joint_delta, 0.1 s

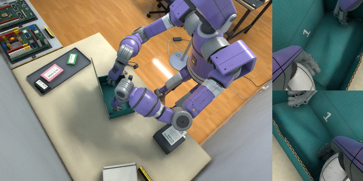R joints 61 23 -42 107 33 -104 27, 464 -90 40, -30 -19 -94, 89 30 -34, 91, tips 15 -7 124, 21 98 126, 4 98 125, -12 100 122. L joints 78 24 -52 88 54 -102 19, 493 102 62, -46 24 -85, -75 41 52, 63, tips 16 0 124, 21 -77 125, 4 -79 125, -13 -75 122. Torso joints 454. Base. Camera 667 467 960, -26 -42 -87, -93 35 10

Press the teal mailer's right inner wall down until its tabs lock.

R511490495496493490502484t500505501i500500500m500499501r495493501 L480515502516494525495485t499480500i500500500m500500500r500501500 T499 B500500500
